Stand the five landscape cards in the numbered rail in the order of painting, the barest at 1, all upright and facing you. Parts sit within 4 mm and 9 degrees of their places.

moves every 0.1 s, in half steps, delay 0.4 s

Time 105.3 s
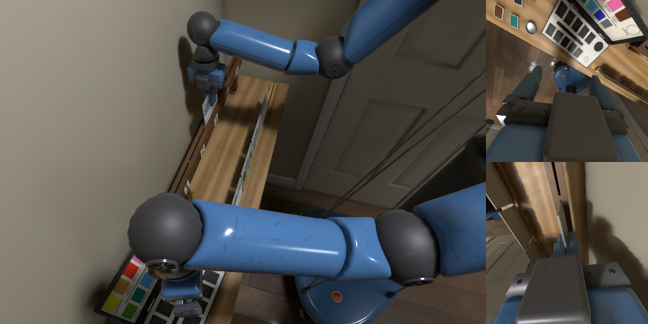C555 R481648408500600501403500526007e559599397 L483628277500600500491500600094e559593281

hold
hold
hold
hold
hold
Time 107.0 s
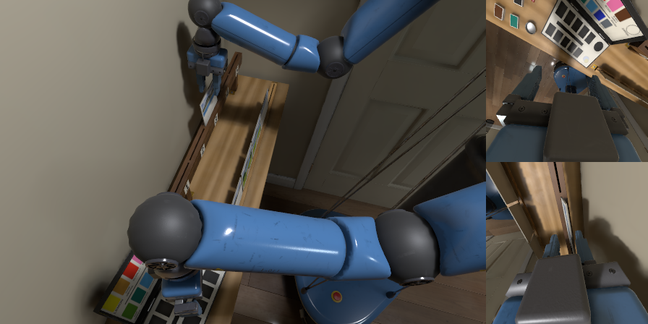C555 R483634408494600502403494525034e563602396 L483628278500600500491500600094e559593281

R571570484498500491500
R568572484497500490500
R565572484497500490500
R561570485498500491500
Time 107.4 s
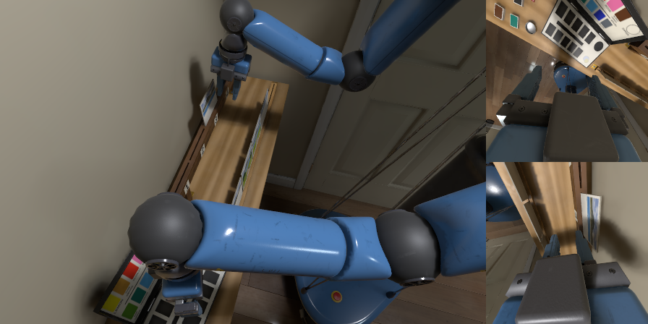C555 R499640403491600503404490525034e581609393 L483628277500600500491500600094e559593281

R546570487499500493500
R528568492
R511562498
R504554499
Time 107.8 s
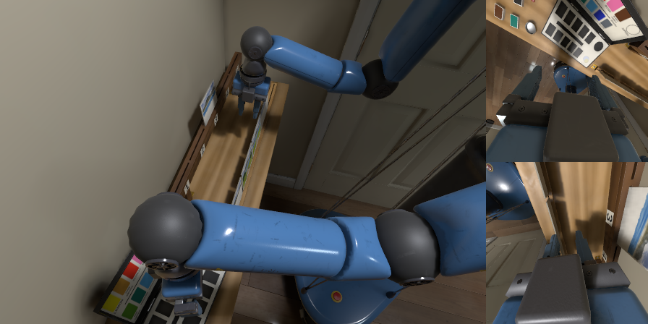C555 R513656400498600501403498525034e594611391 L483628278500600500491500600094e559593281

R500538500
R500518500
hold
hold
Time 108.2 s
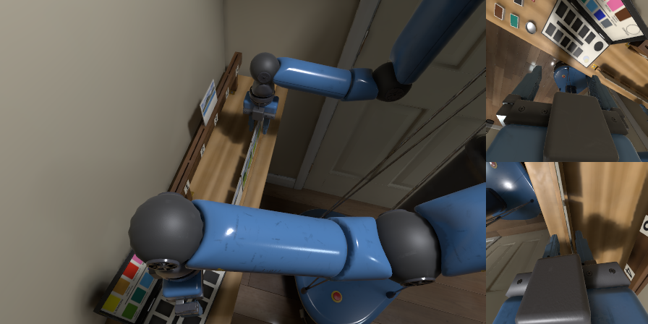C555 R519670398500600500403500525034e598612391 L483628278500600500491500600094e559593281

hold
R500500500
hold
hold
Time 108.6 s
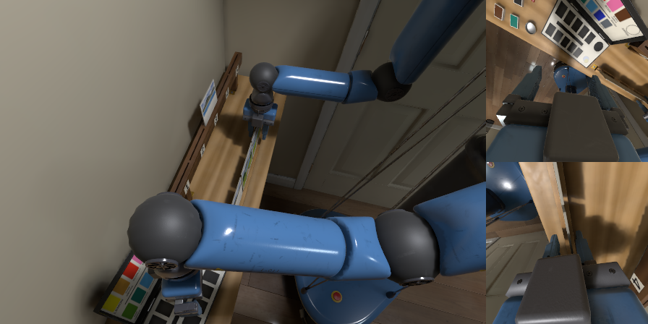C555 R519674398500600500403500525034e598612391 L483628278500600500491500600094e559593281

hold
R500500500500500500466
hold
hold
hold
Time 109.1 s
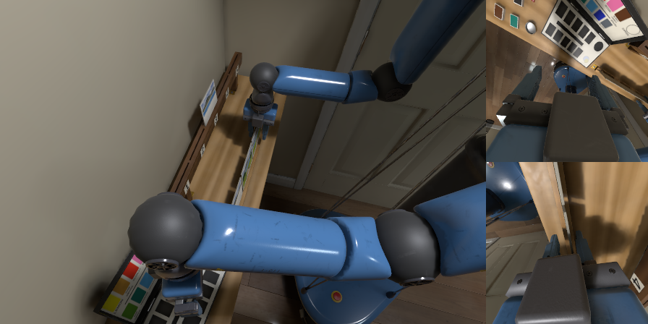C555 R518674398500600500403500525034e598612391 L483628278500600500491500600094e559593281

hold
hold
hold
hold
R501488502
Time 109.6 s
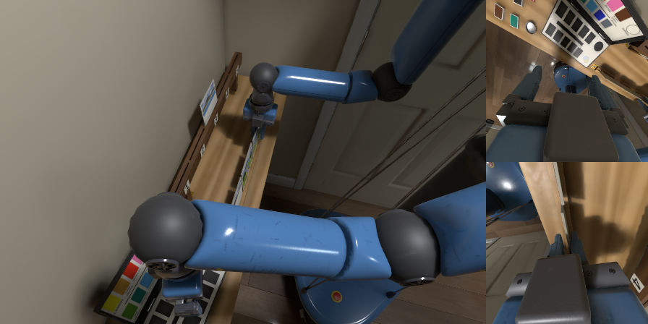C555 R518674398500600500403500525007e598612391 L483628278500600500491500600094e559593281

R500468500
R489452502
R470442508
R453440522
R446442538
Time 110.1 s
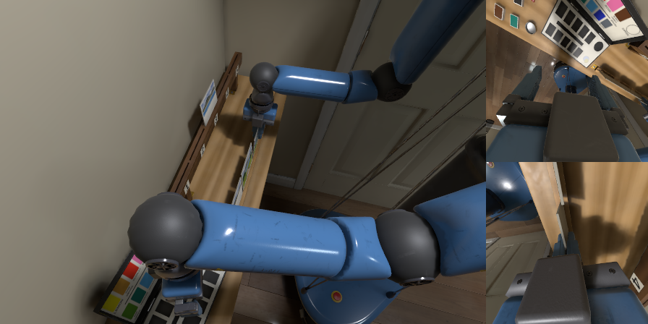C555 R518672398500600500403500525007e598612391 L483628278500600500491500600094e559593281

R453446556502502499500
R466452571504502499500
R477458580504500499500
R482460587504500499500
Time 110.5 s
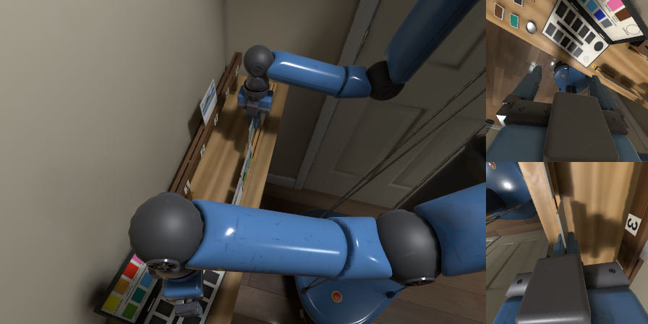C555 R511660402500600500403500525007e588610392 L483628277500600500491500600094e559593281

R479460586504500499500
R475460585506500498500
R466468574
R456482556503500500500
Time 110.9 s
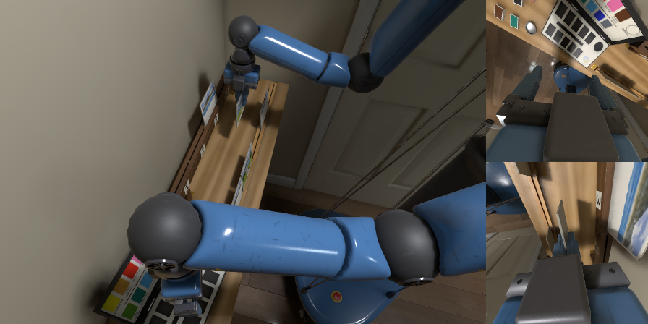C555 R504651415501600502403500526007e580608396 L483628278500600500491500600094e559593281

R452494536
R454500521503500500500
R465502509
R481500503
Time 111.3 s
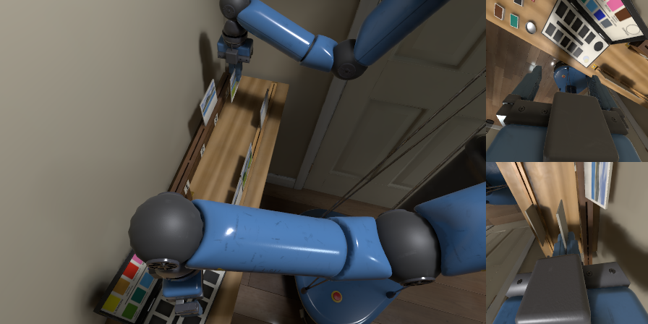C555 R499643433502600505403501526007e570604403 L483628278500600500491500600094e559593281

R493500501
hold
hold
hold
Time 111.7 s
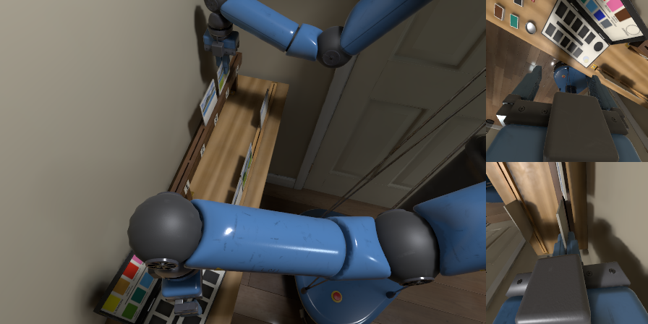C555 R489643439503600506403501526007e561599407 L483628278500600500491500600094e559593281

hold
hold
R507504499501500502500
R511508498
R507508499
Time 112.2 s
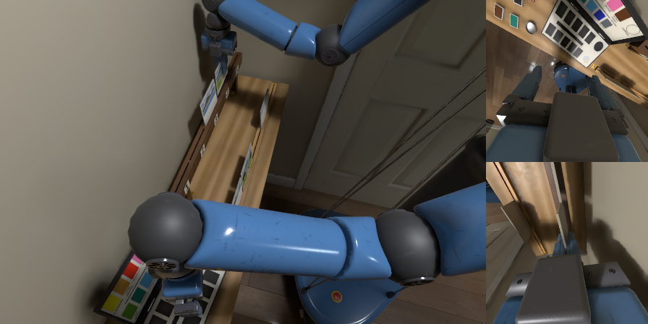C555 R488643439502600506403501526007e561598407 L483628278500600500491500600094e559593281

R500508500
R494506500
R492504499
R495506497
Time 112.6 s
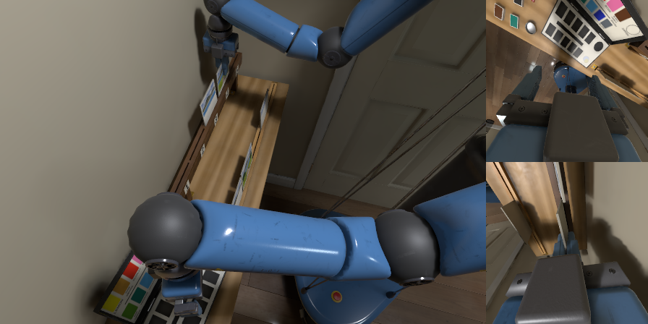C555 R490644439502600507403500526007e562599407 L483628278500600500491500600094e559593281

R499506496
R502508496497500503500
R503512500494500502500
R504512505491500502500
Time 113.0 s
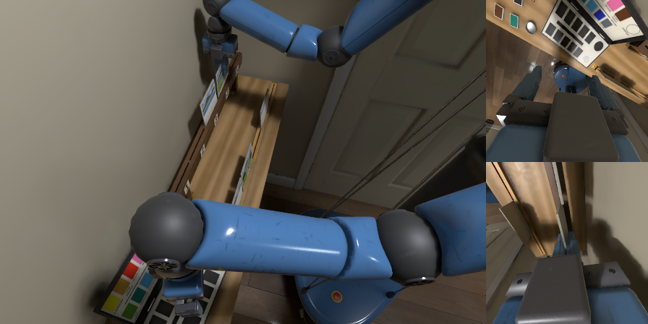C555 R489645439502600507403500526007e561599407 L483628278500600500491500600094e559593281

R502510506490500503500
hold
hold
hold
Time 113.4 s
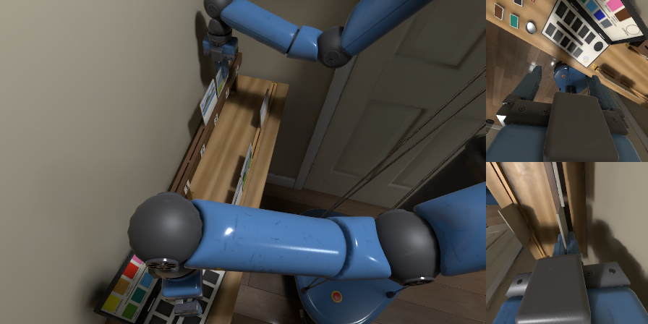C555 R489648439501600503403500526007e562599408 L483628278500600500491500600094e559593281

R500500500500500500527
hold
hold
hold
hold
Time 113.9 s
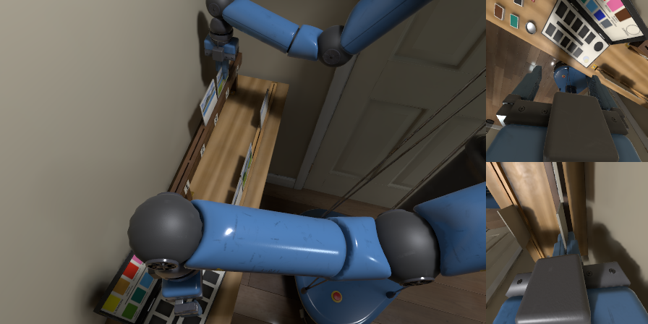C555 R489648439500600500403499526007e563599408 L483628277500600500491500600094e559593281

hold
R502486499
R503466500
R500448500498498501500
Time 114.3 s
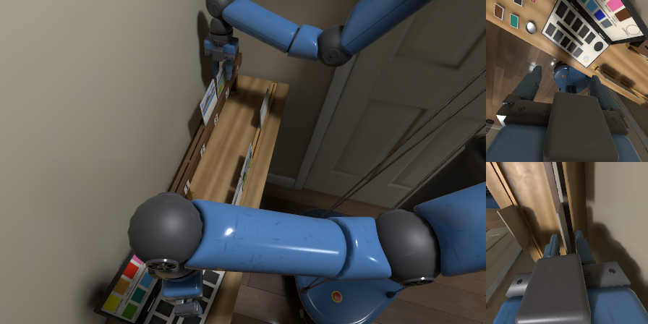C555 R489648440500600500403499526034e563599408 L483628278500600500491500600094e559593281

R500436500500498506500
R513442497502500509500
R535464489503500513500
R557492483503500513500
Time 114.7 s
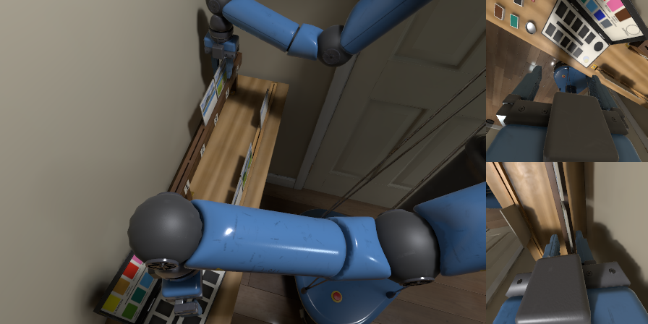C555 R489644440499600500403499526034e562599409 L483628278500600500491500600094e559593281

R574518479
R580542476
R574560479499500496500
R571570481498500491500
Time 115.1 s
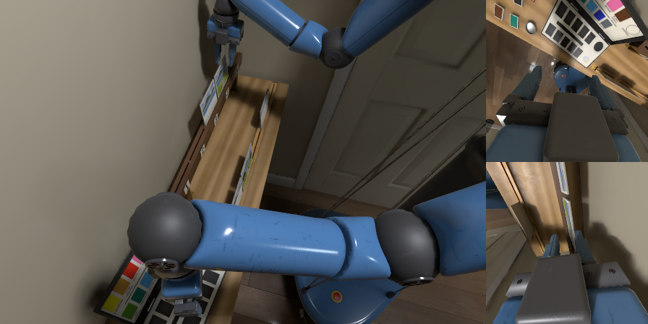C555 R494634438491600502404491525034e570604406 L483628278500600500491500600094e559593281

R569572483498500489500
R564572482498500489500
R559572483497500490500
R545570488498500494500
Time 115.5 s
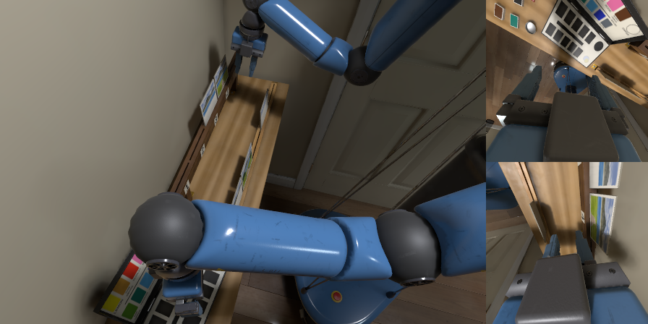C555 R510644433491600502404491525034e586610399 L483628277500600500491500600094e559593281

R526568494
R513562497
R506552498
R500536500
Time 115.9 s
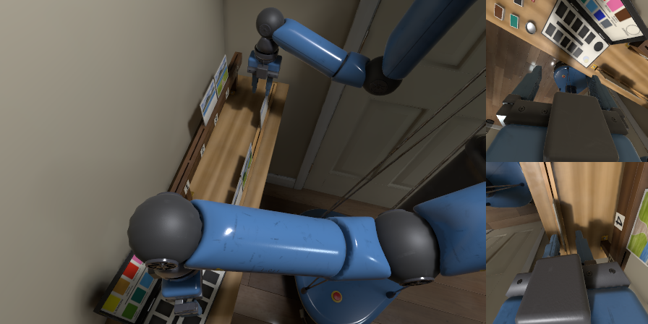C555 R524660429499600500403499525034e597612394 L483628278500600500491500600094e559593281

R500518500
R500506500
hold
hold
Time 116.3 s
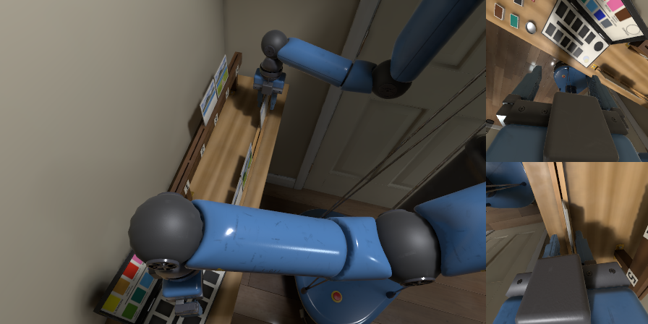C555 R527672428499600500403500525034e599612393 L483628278500600500491500600094e559593281

hold
hold
hold
R500500500500500500466
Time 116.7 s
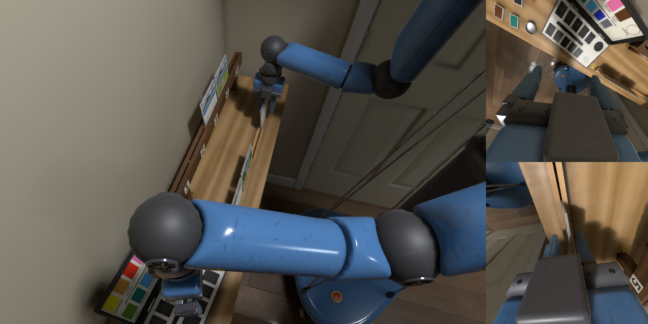C555 R526674428499600500403499525034e599612393 L483628278500600500491500600094e559593281

hold
hold
hold
hold
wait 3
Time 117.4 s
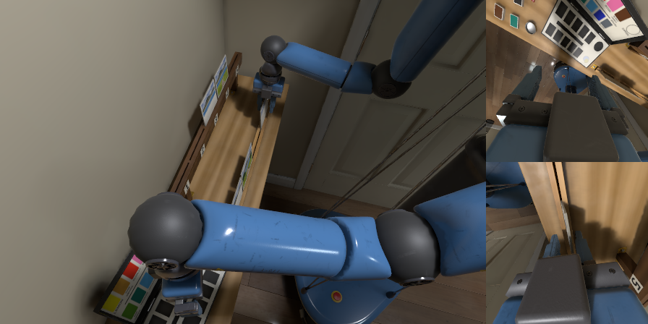C555 R526674428499600500403499525025e599612393 L483628278500600500491500600094e559593281

R500494500
R500474500500500497500
R494452502
R468440506
R446436504
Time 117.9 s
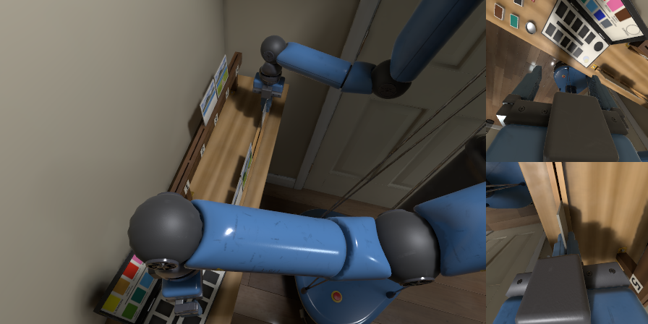C555 R526674428499600500403499525007e599612393 L483628278500600500491500600094e559593281

R435444477
R436456444502502499500
R445470418
R453478406
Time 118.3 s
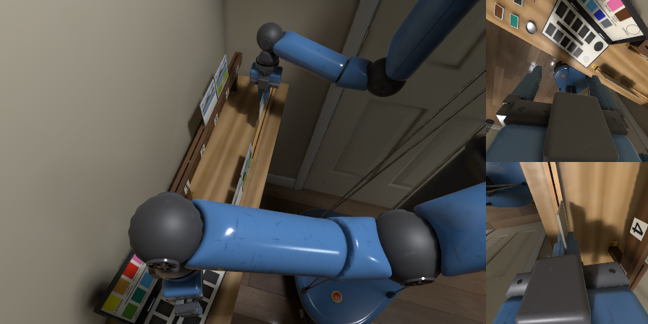C555 R520662429500600500403500525007e592611396 L483628278500600500491500600094e559593281

R458480402501500502500
R459480403503500500500
R459482403
R456482403500500500500
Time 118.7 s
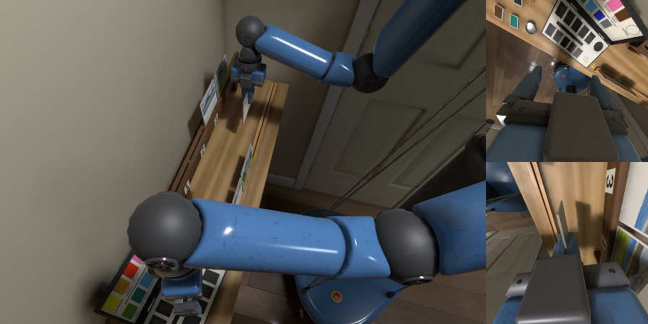C555 R507654413501600501403501526007e584609395 L483628278500600500491500600094e559593281

R456484403
R458482402502500499500
R458482402
R458480402
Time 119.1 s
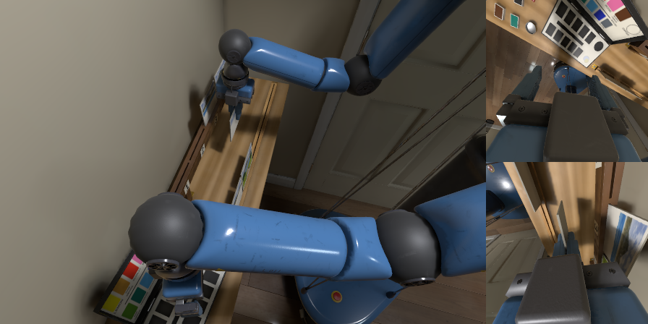C555 R498650392501600503403500526007e575607390 L483628278500600500491500600094e559593281

R458480405501500502500
R458482405503500500500
R458482405
R455482407
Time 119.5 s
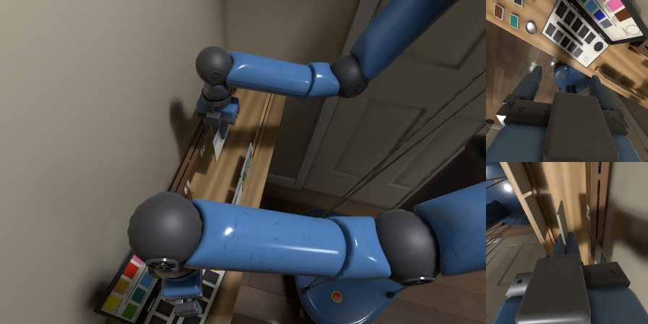C555 R488647370502600505403501526007e564602382 L483628278500600500491500600094e559593281

R445486426500500500500
R438492453
R439500481
R447504503
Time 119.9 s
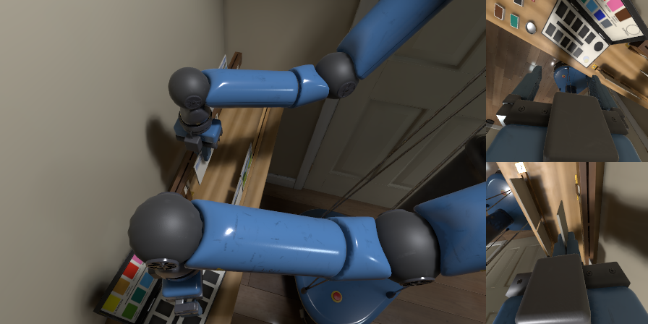C555 R478643350503600506403501526007e552592372 L483628278500600500491500600094e559593281

R468502512
R487500509
R497498503
R500498500
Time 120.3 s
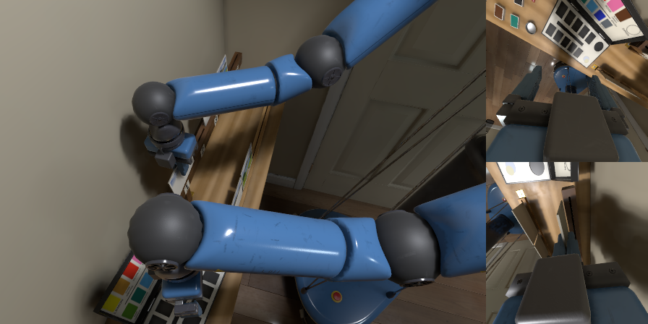C555 R466642343503600507404501526007e541581367 L483628277500600500491500600094e559593281

hold
hold
hold
hold
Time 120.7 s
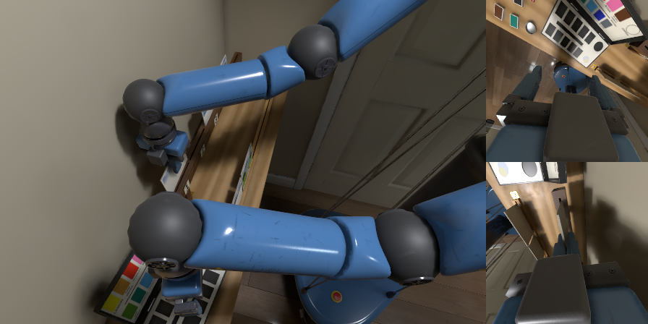C555 R463643345503600506404501526007e537576367 L483628278500600500491500600094e559593281

hold
hold
hold
hold
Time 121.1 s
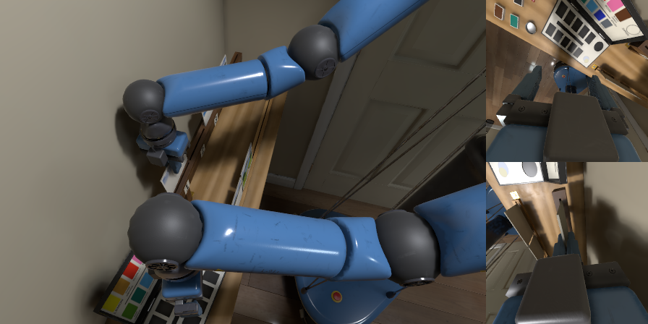C555 R463643345503600506403501526007e537576367 L483628278500600500491500600094e559593281

hold
R502498499
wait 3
R507504499501498502500
R511510498
R507510499
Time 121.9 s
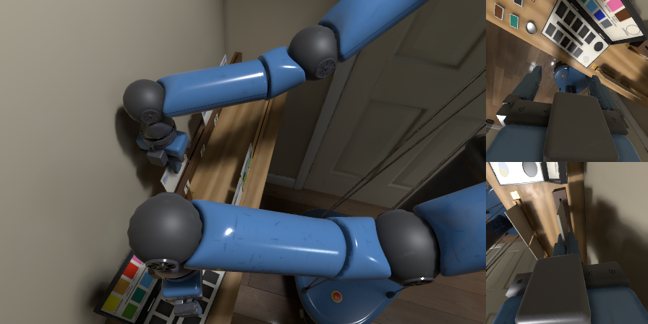C555 R463643344503600506404501526007e537576367 L483628278500600500491500600094e559593281

R498506501
R493504501
R493506501
R496508498
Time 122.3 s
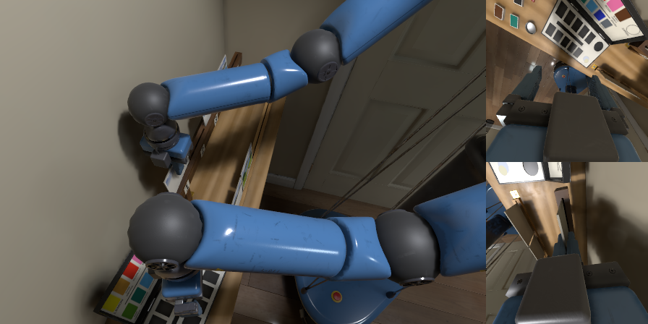C555 R465644344502600507403500525007e539578367 L483628278500600500491500600094e559593281

R500510494501500502500
R502512496498500501500
R501510502494500502500
R503510503490500503500
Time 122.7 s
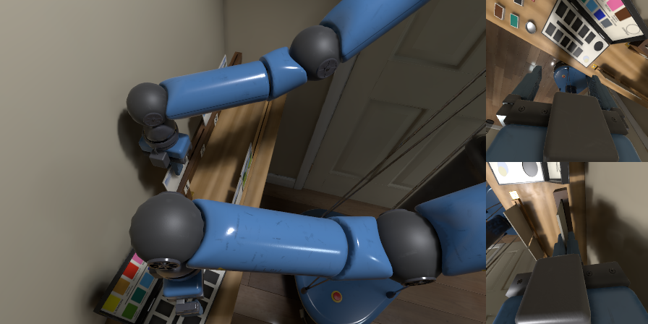C555 R464644344502600506403500525007e537577366 L483628278500600500491500600094e559593281

R504508505490500503500
R501504504
hold
R500500500
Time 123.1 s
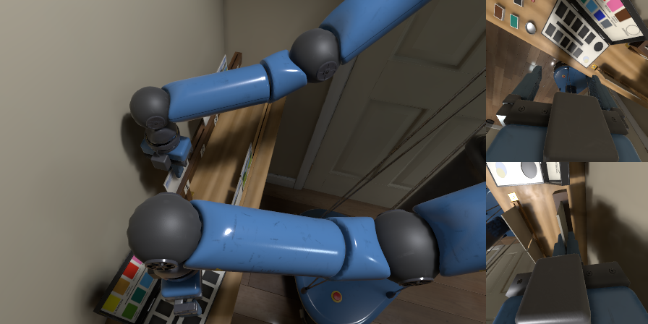C555 R464647344500600503403500525007e539579368 L483628278500600500491500600094e559593281

hold
R502500499500500500527
hold
R501500502
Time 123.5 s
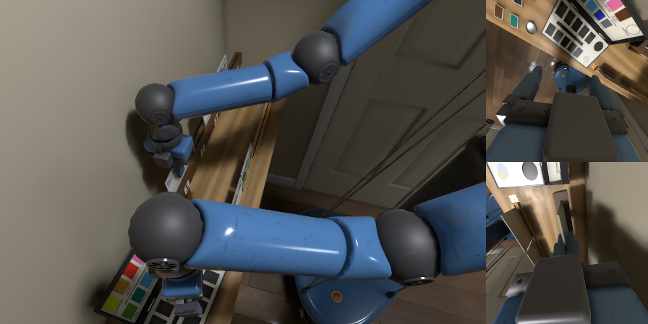C555 R464648345500600501403499525007e540581369 L483628278500600500491500600094e559593281

hold
hold
hold
R500496500
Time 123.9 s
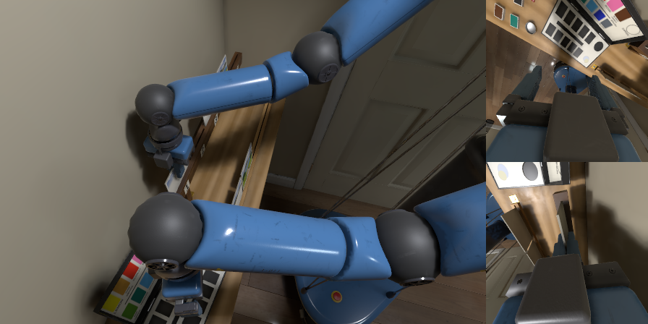C555 R464648345500600500403499525007e540581369 L483628278500600500491500600094e559593281

R500478500
R500458500
R503442500500500503500
R506436500501500507500
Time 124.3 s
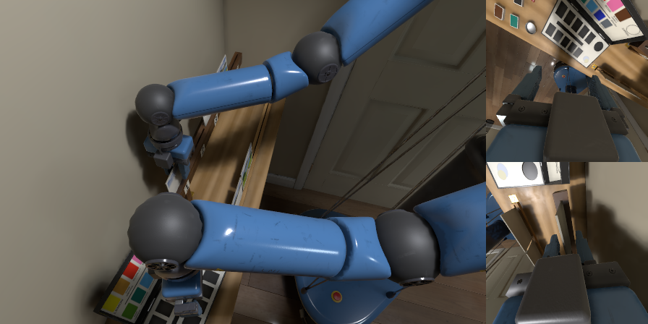C555 R464648345500600501403500525034e540581369 L483628278500600500491500600094e559593281

R523450496505500512500
R548476491505500515500
R569508486503500510500
R581532484
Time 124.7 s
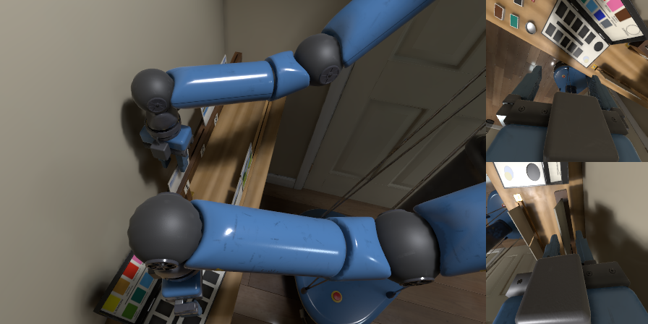C555 R464636345497600501403497525034e542583369 L483628278500600500491500600094e559593281

R578552483499500496500
R574566484498500491500
R571572484497500490500
R568572484497500490500
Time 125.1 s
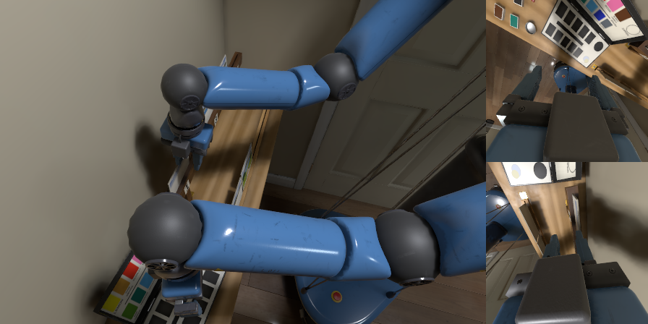C555 R478637342489599503404489525034e556595370 L483628277500600500491500600094e559593281

R562570486498500491500
R553570489498500491500
R538570492
R519566494
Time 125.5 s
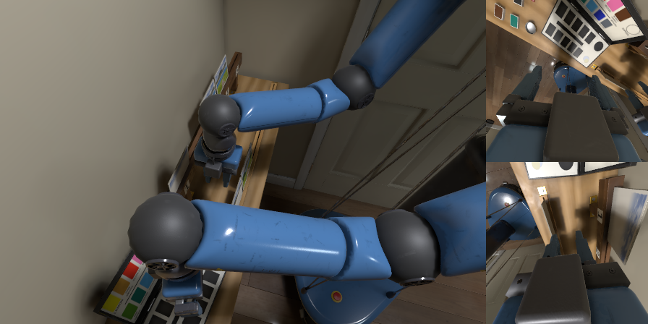C555 R493652338496600501403496525034e567602372 L483628278500600500491500600094e559593281

R507558499
R503546500
R500526500
R500510500
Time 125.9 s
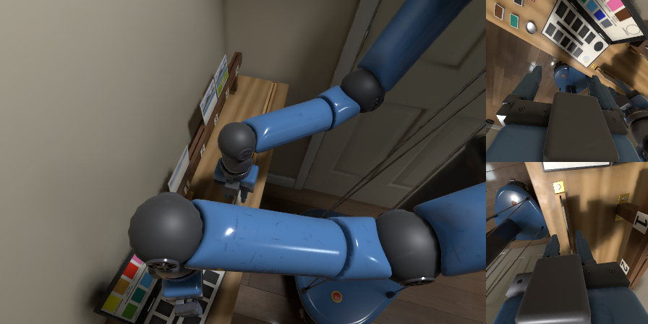C555 R502667336500600501403500525034e572604373 L483628278500600500491500600094e559593281

hold
hold
hold
R500500500
